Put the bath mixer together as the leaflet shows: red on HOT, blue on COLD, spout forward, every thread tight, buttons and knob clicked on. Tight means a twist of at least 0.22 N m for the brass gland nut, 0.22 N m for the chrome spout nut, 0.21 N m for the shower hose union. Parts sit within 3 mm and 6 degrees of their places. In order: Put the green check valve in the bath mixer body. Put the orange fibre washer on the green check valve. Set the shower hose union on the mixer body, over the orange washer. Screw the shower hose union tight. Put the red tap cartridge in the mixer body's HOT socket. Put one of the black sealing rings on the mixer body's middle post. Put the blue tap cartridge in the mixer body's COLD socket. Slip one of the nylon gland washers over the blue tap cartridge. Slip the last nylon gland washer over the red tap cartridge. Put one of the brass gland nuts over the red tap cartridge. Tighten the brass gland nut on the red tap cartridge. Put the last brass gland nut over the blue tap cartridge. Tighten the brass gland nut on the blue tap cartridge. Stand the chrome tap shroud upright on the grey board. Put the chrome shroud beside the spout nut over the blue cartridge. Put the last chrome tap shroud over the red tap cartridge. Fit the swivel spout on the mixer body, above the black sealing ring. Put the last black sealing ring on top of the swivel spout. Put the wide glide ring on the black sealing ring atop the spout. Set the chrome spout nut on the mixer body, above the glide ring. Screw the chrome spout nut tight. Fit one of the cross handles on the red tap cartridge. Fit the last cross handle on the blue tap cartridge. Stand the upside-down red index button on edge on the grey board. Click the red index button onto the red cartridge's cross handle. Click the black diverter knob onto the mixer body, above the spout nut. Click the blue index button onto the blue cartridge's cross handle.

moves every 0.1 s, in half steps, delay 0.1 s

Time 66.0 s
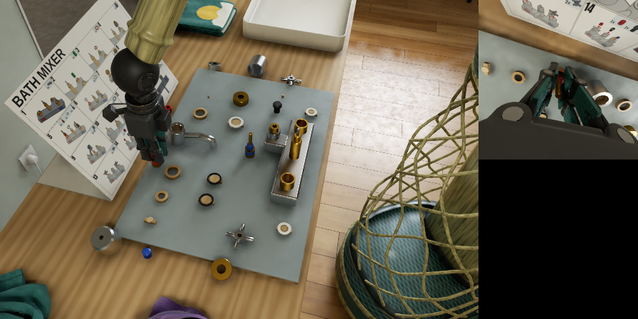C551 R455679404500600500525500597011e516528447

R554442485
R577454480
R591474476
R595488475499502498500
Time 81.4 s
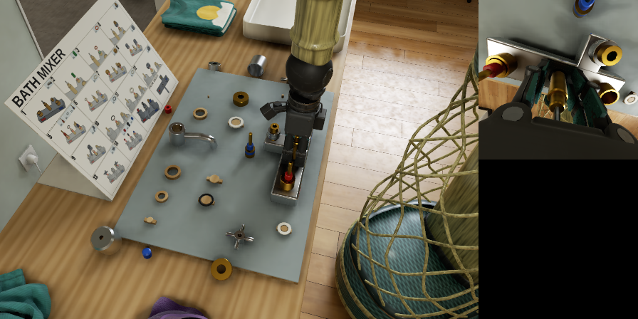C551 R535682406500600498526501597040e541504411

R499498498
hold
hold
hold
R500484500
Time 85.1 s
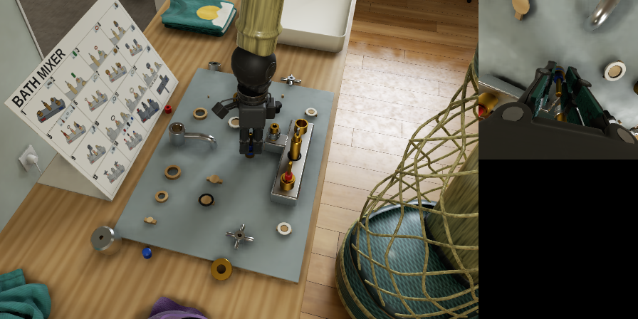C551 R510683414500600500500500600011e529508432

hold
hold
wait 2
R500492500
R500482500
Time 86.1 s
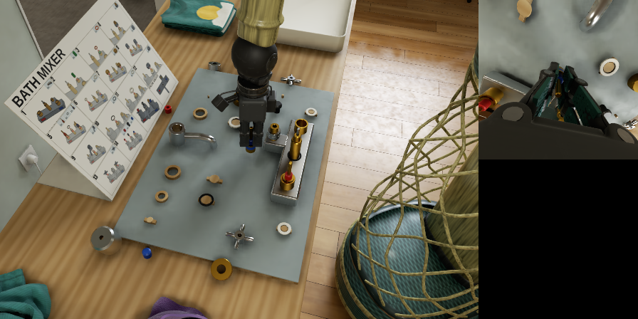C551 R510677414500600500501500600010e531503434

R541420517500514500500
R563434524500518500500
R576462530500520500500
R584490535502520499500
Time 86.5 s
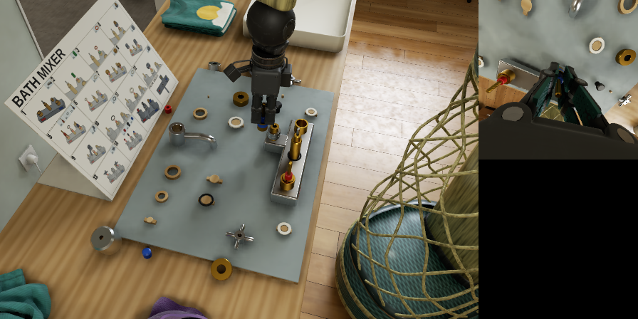C551 R518661417499600499512501599010e542487437

R582520533502514499500
R573536529500510500500
R555538524501508497500
R536530515501506497500
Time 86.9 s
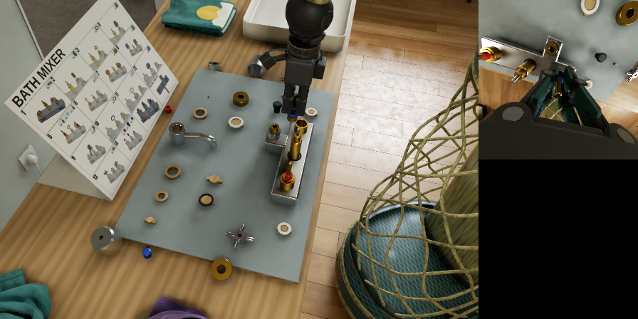C551 R536664425499600500523500597010e546486428

R519516507
hold
hold
hold
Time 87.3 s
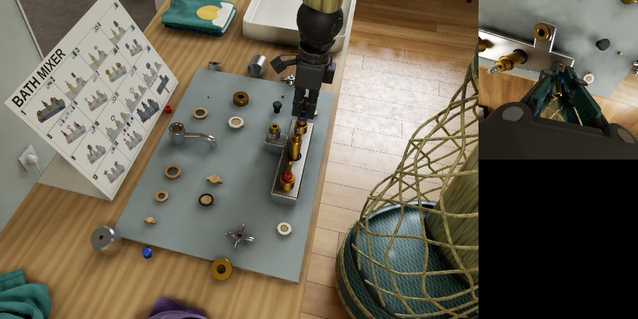C551 R541668427500600500526500597010e544490425

R499500498
R499504498
R501508497
R502510499
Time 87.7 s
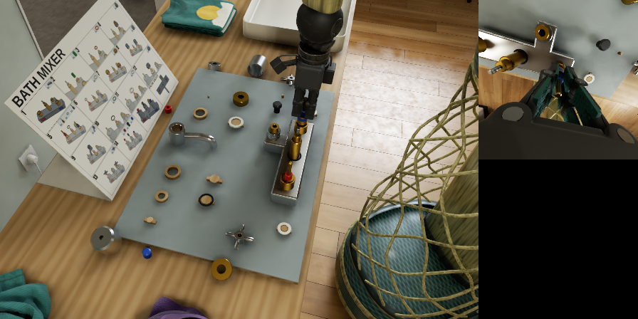C551 R541668427500600500526500597010e544490425

R500510500
R500510500
R500508500
R502508499
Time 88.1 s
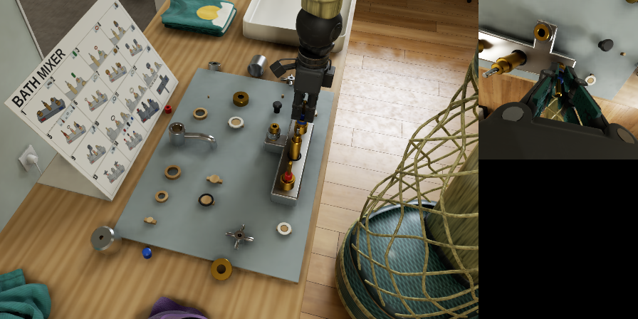C551 R541670427500600500526500597010e542493424

R502510499
R500510500
R500508500
R500508500
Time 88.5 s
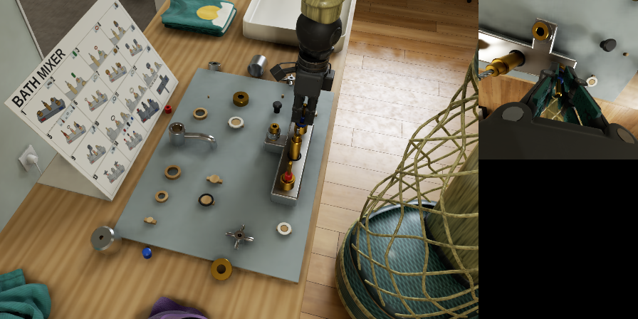C551 R541673426500600500526500597010e541495422

R500510500
R500510500
R500508500
R500500500
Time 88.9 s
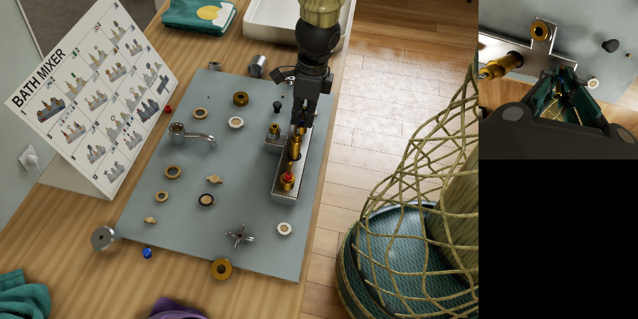C551 R541675427500600500526500597010e540497422

hold
hold
hold
hold
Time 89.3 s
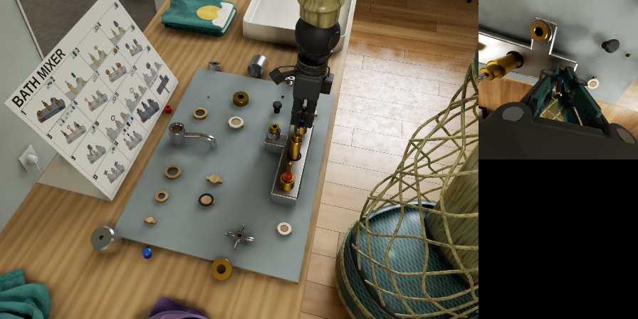C551 R541675427500600500526500597010e540497422

hold
R500500500500500500513
hold
hold
R502498499
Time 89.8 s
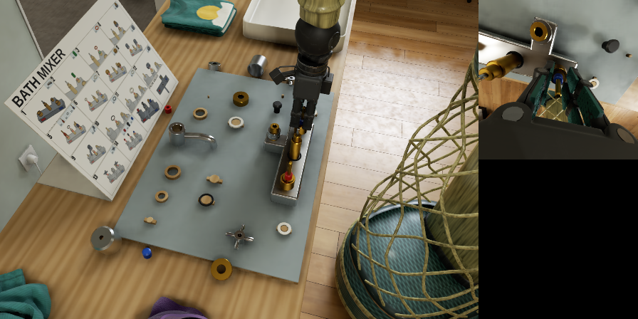C551 R541675427500600500526500597024e540497422

hold
hold
R500500500
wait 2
R500490500
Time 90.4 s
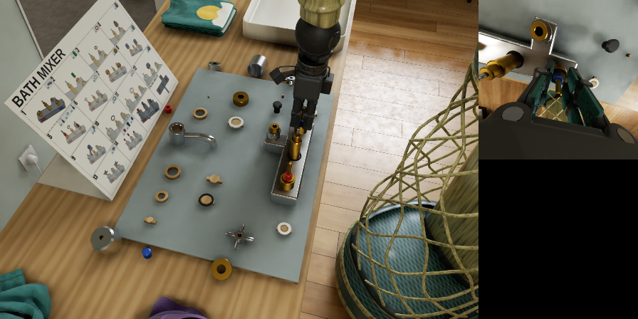C551 R541675427500600500526500597024e540497422

R500480500
R500468500
R502460499
R502450499
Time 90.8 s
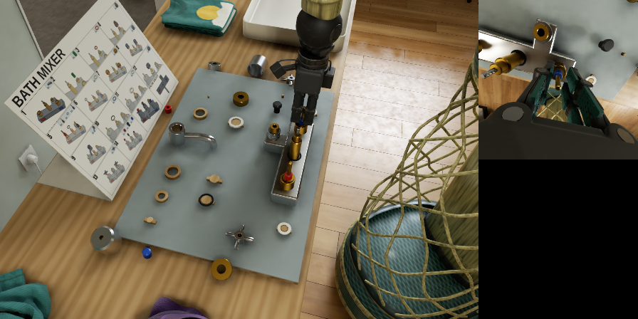C551 R541669427500600500526500597024e542493424

R504446502500500500521
R507440515
R512446530
R521484548
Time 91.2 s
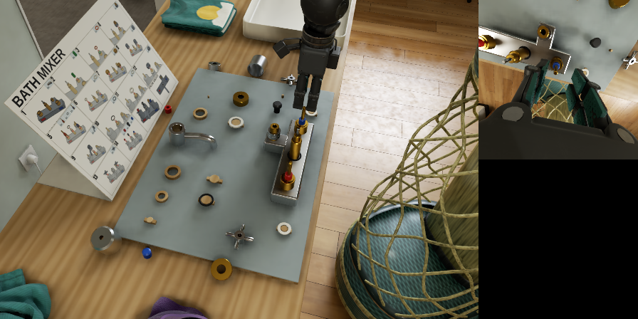C551 R542657429500600500526500597045e549481430

R527530561
R525566558
R521580548
R521584541
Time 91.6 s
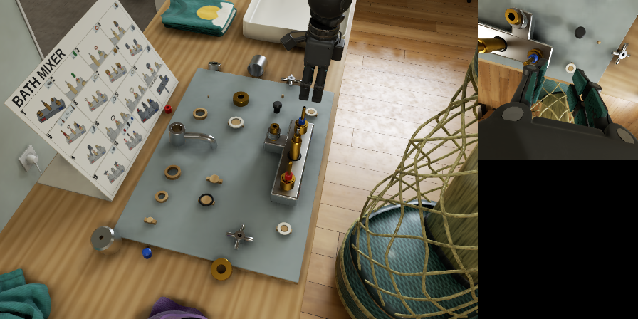C551 R547665441500600499526500597045e544485434

R520578535e448594462
R515562528
R509544518
R503522508
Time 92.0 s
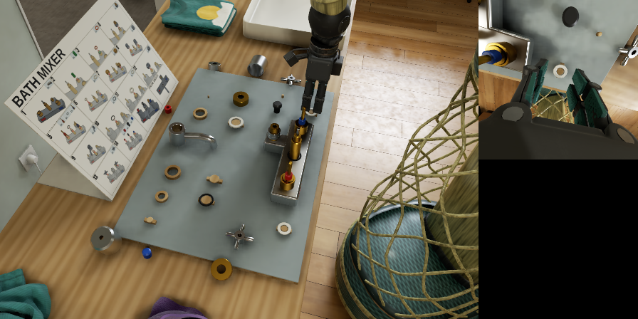C551 R550681448500600500526500597045e532504428

R501506502
hold
hold
R502512499
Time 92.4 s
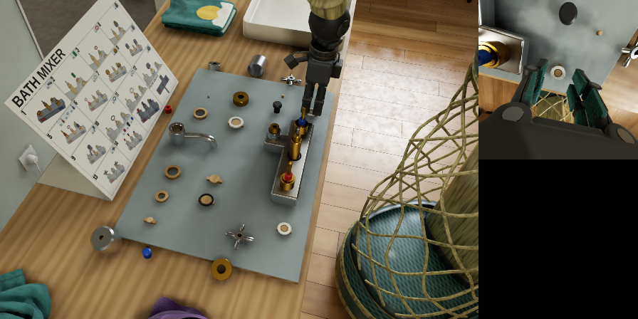C551 R551682449500600500526500597045e531508427

R502526499
R500530500
R500522500
R502512499
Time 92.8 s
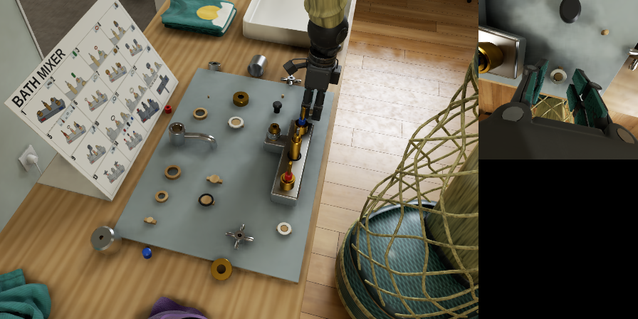C551 R551687448500600500526500597045e529513426

hold
hold
R500500500500500500460
R500500500500500500460
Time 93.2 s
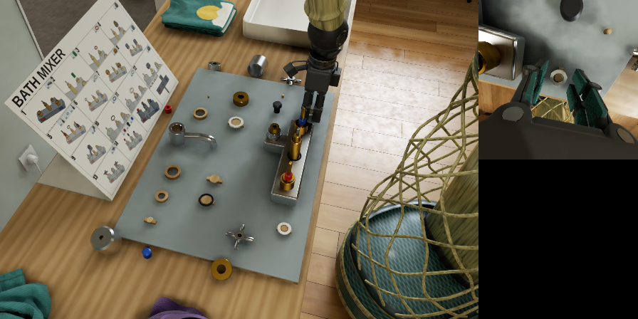C551 R551688448500600500526500597045e528515425

R500498500500500500460
R500498500501500502471
hold
R502500499500500500500
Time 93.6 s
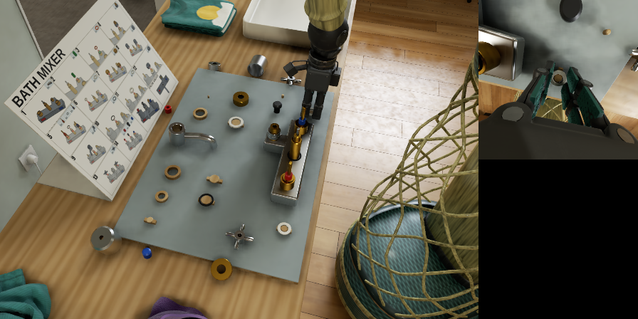C551 R551688448500600500526500597023e528515424

hold
hold
hold
hold
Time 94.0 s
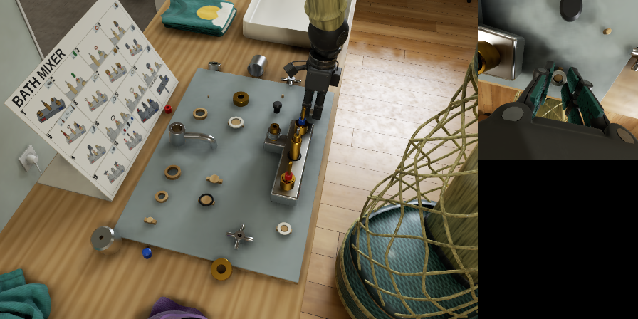C551 R551688448500600500526500597023e528515424

R500490500
R499478498
R497466492
R496452486
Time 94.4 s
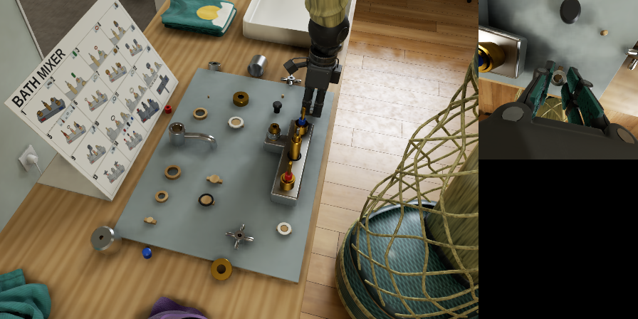C551 R550685448500600500526500597023e529512425

R491432478
R485414469
R484408463
R480414453
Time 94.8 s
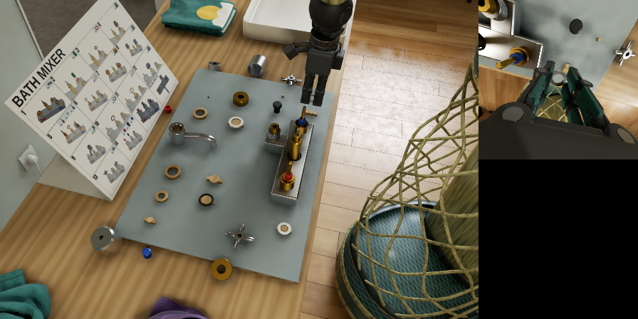C551 R548669443499600500526500597023e538495429

R473438439
R468466430
R474500443
R482522464
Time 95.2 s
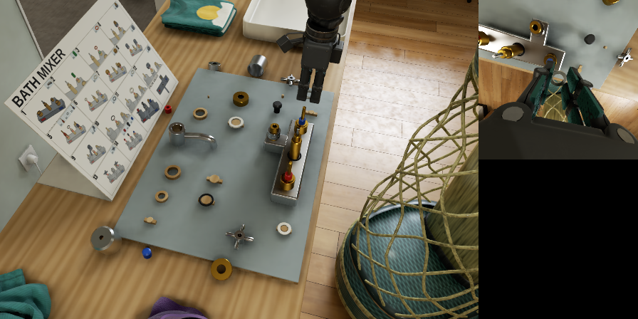C551 R542658430500600501526499597023e550480431

R492520484
hold
hold
R502500499
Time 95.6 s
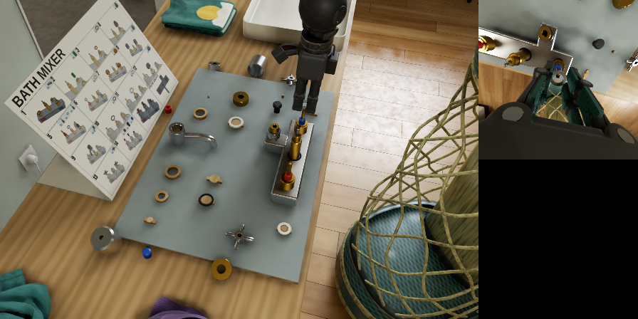C551 R541661427500600500526500597023e548483428

hold
hold
R498500501
hold
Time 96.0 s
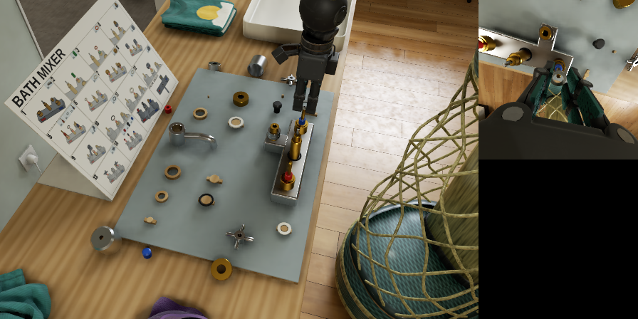C551 R541661426500600500526500597023e548484428

hold
hold
R499520498499500498500
R500538500
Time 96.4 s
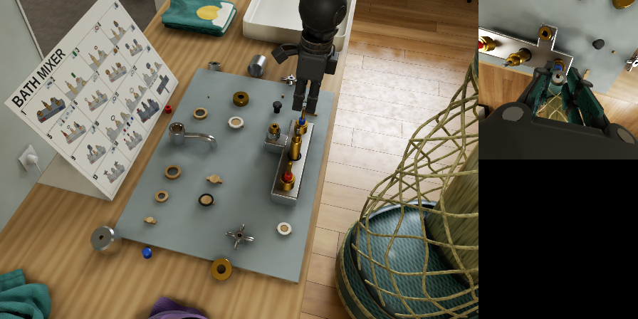C551 R541662426500600500526500597023e548484428

R500546500499500498500
R500542500
R502524499
hold
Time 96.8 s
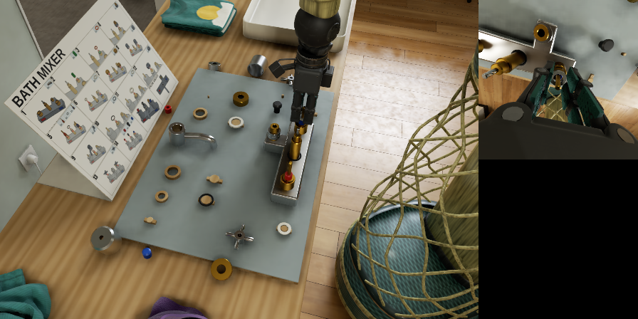C551 R541671427501600499526500597023e541492426

hold
hold
R500502500
R500504500
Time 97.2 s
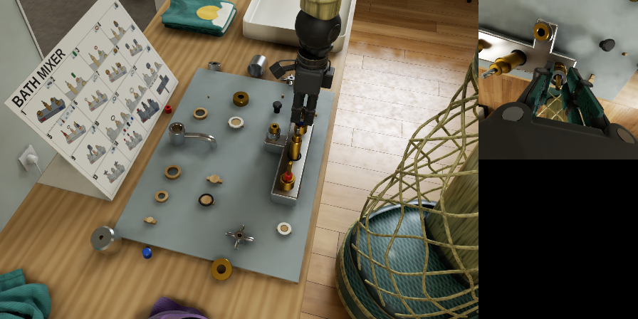C551 R541671427501600499526500597023e541493425

R502506499
R502508499
R500510500
R500510500
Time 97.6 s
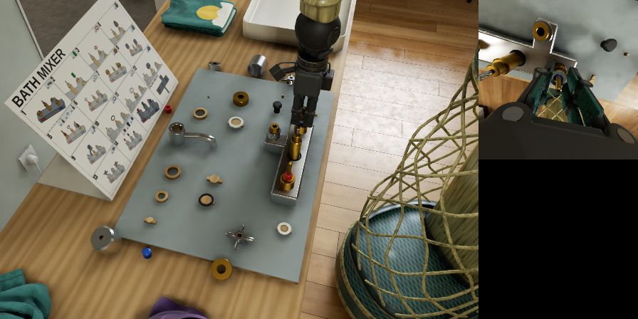C551 R541673426501600499526500597023e540494425

R500510500
R500510500
R502508499
R502508499
